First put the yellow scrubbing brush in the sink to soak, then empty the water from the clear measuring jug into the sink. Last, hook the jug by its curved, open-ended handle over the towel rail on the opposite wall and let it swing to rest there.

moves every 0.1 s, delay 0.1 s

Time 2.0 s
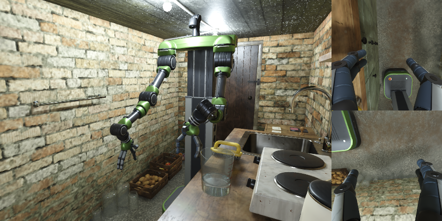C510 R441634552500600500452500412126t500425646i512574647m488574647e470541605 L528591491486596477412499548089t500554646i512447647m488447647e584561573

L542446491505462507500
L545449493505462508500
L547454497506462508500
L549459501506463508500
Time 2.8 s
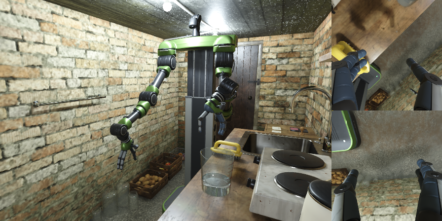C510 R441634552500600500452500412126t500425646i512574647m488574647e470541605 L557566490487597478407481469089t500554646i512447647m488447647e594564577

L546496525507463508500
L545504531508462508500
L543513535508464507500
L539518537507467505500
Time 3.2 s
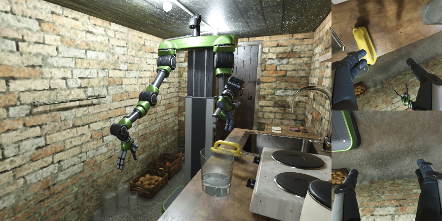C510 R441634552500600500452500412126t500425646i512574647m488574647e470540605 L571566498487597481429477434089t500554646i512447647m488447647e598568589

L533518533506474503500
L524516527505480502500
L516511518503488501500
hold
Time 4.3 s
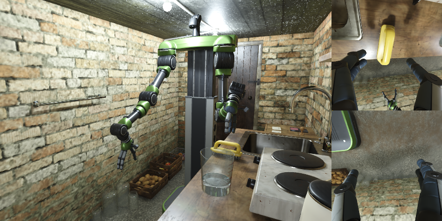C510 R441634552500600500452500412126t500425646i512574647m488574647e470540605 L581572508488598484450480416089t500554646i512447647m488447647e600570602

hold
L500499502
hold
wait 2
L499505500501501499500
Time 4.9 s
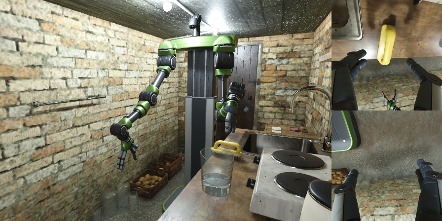C510 R441634552500600500452500412126t500425646i512574647m488574647e470540605 L581572508488598484450480415089t500554646i512447647m488447647e600570602

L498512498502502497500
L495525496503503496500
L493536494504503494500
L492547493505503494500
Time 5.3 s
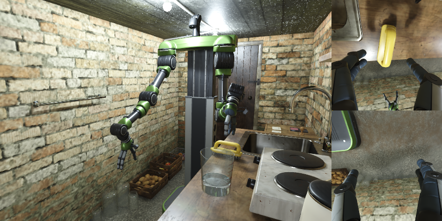C510 R441634552500600500452500412126t500425646i512574647m488574647e470540605 L580578507491599487448484416089t500554646i512447647m488447647e600570603

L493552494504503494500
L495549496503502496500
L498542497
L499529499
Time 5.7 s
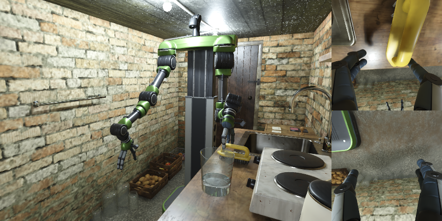C510 R441634552500600500452500412126t500425646i512574647m488574647e470540605 L578593505497600491445491417089t500554646i512447647m488447647e600571605

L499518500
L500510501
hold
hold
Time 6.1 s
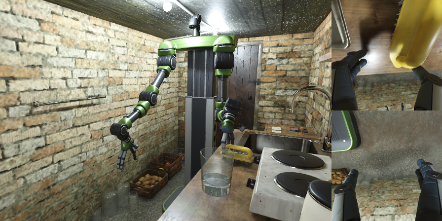C510 R441633552500600500452500412126t500425646i512574647m488574647e470540605 L578596505496599489445488417091t500555645i512447647m488447647e600571606

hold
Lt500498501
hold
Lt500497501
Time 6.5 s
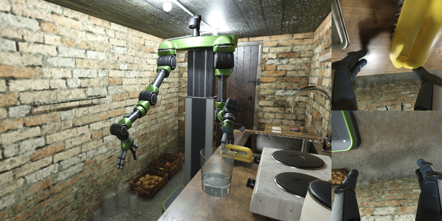C510 R441633552500600500452500412126t500425646i512574647m488574647e470540605 L578596504495599488445487417091t500556645i512447647m488447647e600571607

L500506501
L500503500
L499498499t500496501
L500491495503501498500
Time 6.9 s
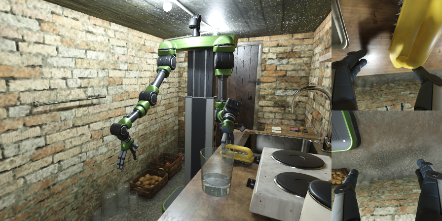C510 R441634552500600500452500412126t500425646i512574647m488574647e470540605 L578596504496599488445488417090t500555645i512447647m488447647e600571606

L501485490503502498500t500497501
L506482482502504499500
L511482474501505500500t500501500
L516488468501507500500t500502500
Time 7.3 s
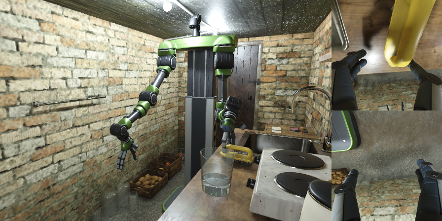C510 R441634552500600500452500412126t500425646i512574647m488574647e470540605 L579592499497600491442491419088t500552646i512447647m488447647e599570599

R501499502 L519494466501508500500
L518503470500507500500
L515511477500505500500
L510518486
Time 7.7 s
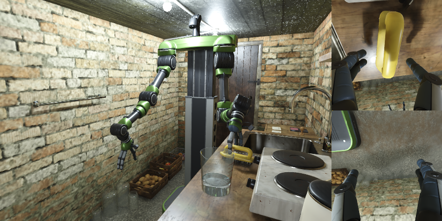C510 R441634552500600500452500412126t500425646i512574647m488574647e470540605 L584592489496600492436491423089t500554646i512447647m488447647e600568589

L505521493
L503520498
L501516500
L501510501
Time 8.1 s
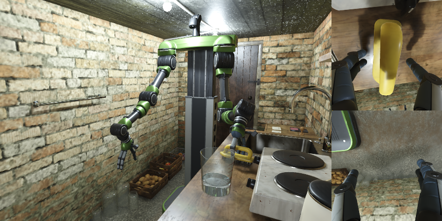C510 R441634552500600500452500412126t500425646i512574647m488574647e470540605 L585598487496600492436491424089t500554646i512447647m488447647e600568588

hold
hold
hold
hold
L500498501499501500500t500498500i500503500m500503500
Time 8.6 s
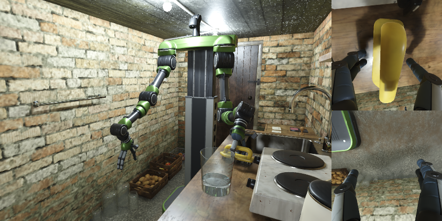C510 R441634552500600500452500412126t500425646i512574647m488574647e470540605 L585600487496600492436491424089t500554646i512447647m488447647e600568589

L500497501t500490500i500511500m500511500
L500496501498501500500
L500495502t500490500i500511500m500511500
L500495502498500501500t500489500i500511500m500511500
Lt500489500i500511500m500511500
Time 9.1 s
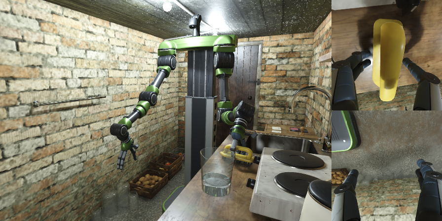C510 R441634552500600500452500412126t500425646i512574647m488574647e470540605 L585599487496599490435490425066t500543646i512459647m488459647e600568590

L500497501t500497499i500503499m500503499
L500497501499500501500t500492498i500506499m500506499
Lt500484495i500512497m500512497
Lt500479495i500516497m500516497
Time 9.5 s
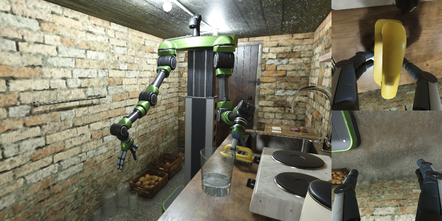C510 R441634552500600500452500412126t500425646i512574647m488574647e470540605 L585598487495599489435488425054t500536645i512465647m488465647e600568590

Lm500516497
Lt500479495i500519496m500520496
hold
hold
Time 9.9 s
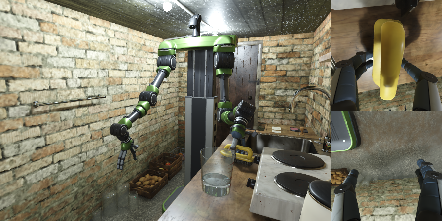C510 R441634552500600500452500412126t500425646i512574647m488574647e470540605 L585598487494599489435488425052t500534645i512466646m488465647e600568590

hold
L500498501
L500495502
L499490503
L500483506
L501476510500498500500
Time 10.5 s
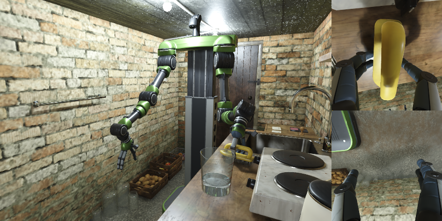C510 R441634552500600500452500412126t500425646i512574647m488574647e470540605 L585597488494599489435488425052t500534645i512466646m488465647e600568590

L508473518500495500500
L515474528500492500500
L526480540500489500500
L535486549500486500500
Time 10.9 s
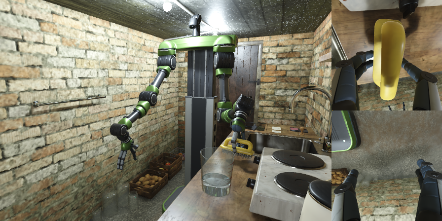C510 R441634552500600500452500412126t500425646i512574647m488574647e470540605 L588589493495599489439488422052t500534645i512466646m488465647e601569595

L543492554500483499500
L548495555500482500500
L552499552500481499500
L555501548500481500500
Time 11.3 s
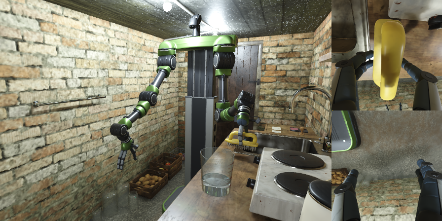C510 R441634552500600500452500412126t500425646i512574647m488574647e470540605 L601587509497599487454487412052t500534645i512466646m488465647e601571611

L559503543501481499500
L562505538501482500500
L565507533501482499500
L567509528500483499500
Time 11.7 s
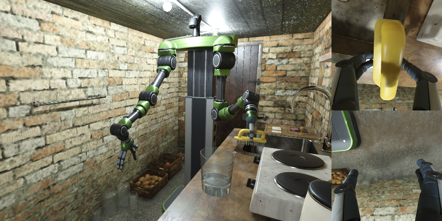C510 R441634552500600500452500412126t500425646i512574647m488574647e470540605 L620588522499599487472488405052t500534645i512466646m488465647e598571620

L563509523500485499500
L557509519500487499500
L545507514500490500500
L533505510500492499500
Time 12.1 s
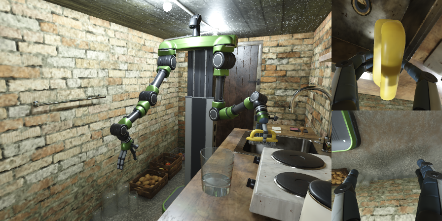C510 R441634552500600500452500412126t500425646i512574647m488574647e470540605 L639591528501599487488488402052t500534645i512466646m488465647e596571619

L519502506
hold
hold
hold
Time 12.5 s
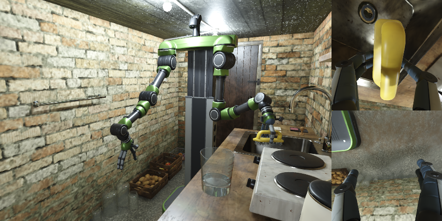C510 R441634552500600500452500412126t500425646i512574647m488574647e470540605 L645592530502599487493488401052t500534645i512466646m488465647e596571618

hold
L500504501
L500510501
L501522500
L501533500
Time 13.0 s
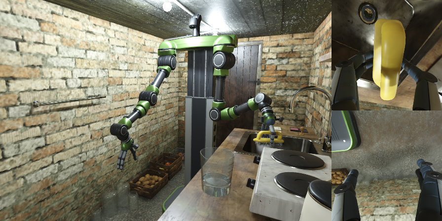C510 R441634552500600500452500412126t500425646i512574647m488574647e470540605 L645593530503599488493488401052t500534645i512466646m488465647e596571619

L500546500500500501500
L500555501
L500561501
L500563502
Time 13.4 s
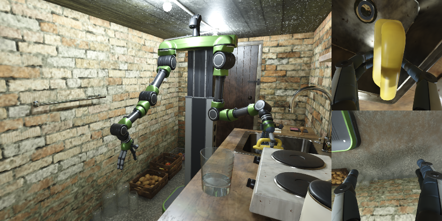C510 R441634552500600500452500412126t500425646i512574647m488574647e470540605 L645605529502599488493488401052t500534645i512466646m488465647e594570621

L500563502
L500560502
L500553502
L500545502
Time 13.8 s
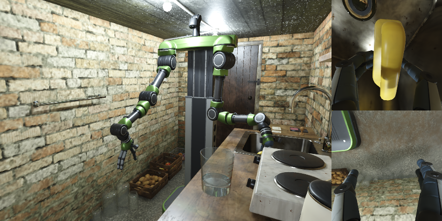C510 R441634552500600500452500412126t500425646i512574647m488574647e470540605 L645627530502599488493488401052t500534645i512466646m488465647e593570622

L500535502
L500526502
L500517501
L500510501
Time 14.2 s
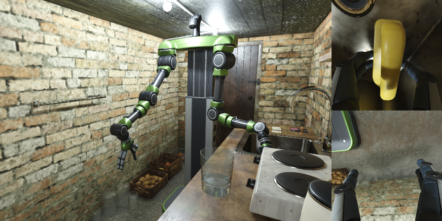C510 R441634552500600500452500412126t500425646i512574647m488574647e470540605 L645639530502599488493488401052t500534645i512466646m488465647e593570621

L500505501
hold
hold
hold
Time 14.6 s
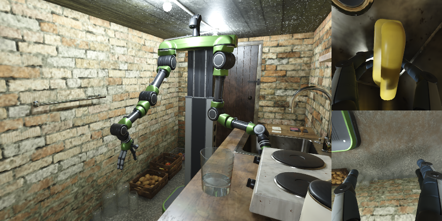C510 R441634552500600500452500412126t500425646i512574647m488574647e470540605 L645641530502599488493488401052t500534645i512466646m488465647e594570621

Lt500485497i500514497m500515497
Lt500495499i500505499m500505499
Lt500501500i500499500m500499500
Lt500502500i500498500m500498500
Lt500503500i500497500m500497500
Lt500503500i500496500m500496500
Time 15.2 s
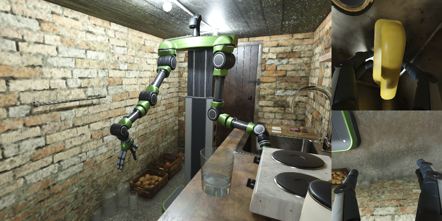C510 R441634552500600500452500412126t500425646i512574647m488574647e470540605 L645641530502599488493488401057t500538645i512464646m488463647e594570621

Lt500512500i500488500m500489500
Lt500519501i500481500m500481500
Lt500524501i500477500m500477500
Lt500526500i500474500m500474500
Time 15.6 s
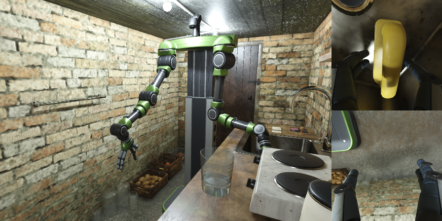C510 R441634552500600500452500412126t500425646i512574647m488574647e470540605 L645641530502599488493488401093t500556646i512446647m488445647e594570621

Lt500515501i500484501
Lt500510499i500489499m500489499
Lt500505499
Lt500503499m500499500
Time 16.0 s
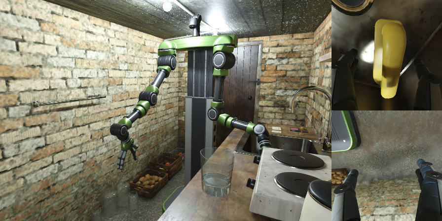C510 R441634552500600500452500412126t500425646i512574647m488574647e470540605 L645641530502599488493488401126t500574645i512427647m488426647e594570621

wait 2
L500498501
L500494501
L500487501
L500474500
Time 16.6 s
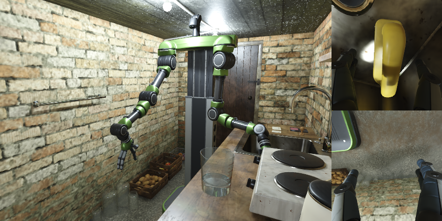C510 R441634552500600500452500412126t500425646i512574647m488574647e470540605 L645639530502599488493488401126t500575645i512426646m488426647e593570621

L500459499
L500442499
L500430500
L500424500
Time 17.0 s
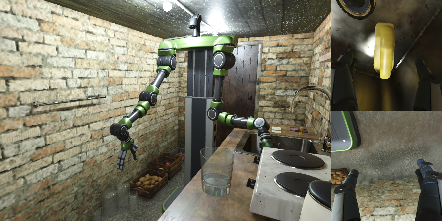C510 R441634552500600500452500412126t500425646i512574647m488574647e470540605 L645624529502599487493487401126t500575645i512426646m488426647e593570622

L501424499499500498500
L502431494496501494500
L502440489491503489500
L502450480486506483500
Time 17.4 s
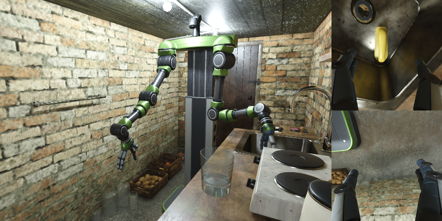C510 R441634552500600500452500412126t500425646i512574647m488574647e470540605 L646602528507598484492484402126t500575645i512426646m488426647e594570622

L502458473482509478500
L500462465479510474500
L498462460477511473500
L494460455475511473500
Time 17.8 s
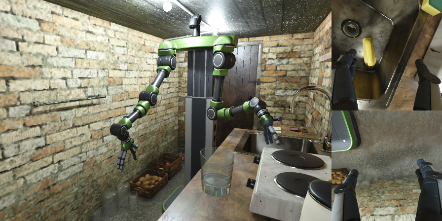C510 R441634552500600500452500412126t500425646i512574647m488574647e470540605 L646590517528589463476469408126t500575645i512426646m488426647e593570625

L491457451474511473500
L486455447473510474500
L481454445472509475500
L475454443472508477500
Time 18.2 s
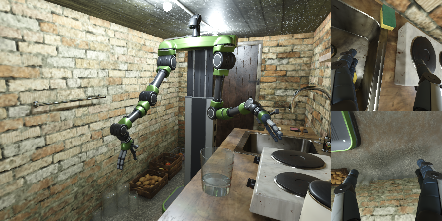C510 R441634552500600500452500412126t500425646i512574647m488574647e470540605 L643576500544564437455455423126t500575645i512426646m488426647e595570626

L471455442472507480500
L466458441474504482500
L462461441475502485500
L457467440477499488500
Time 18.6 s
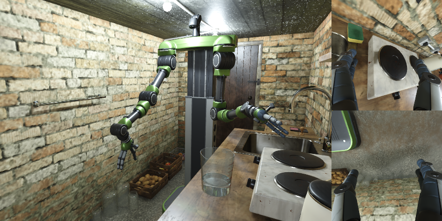C510 R441634552500600500452500412126t500425646i512574647m488574647e470540605 L633562481550533420441446440126t500575645i512426646m488426647e599571619

L455473442480497491500
L460481454486497494500
L470488469492497496500
L478493481496498498500
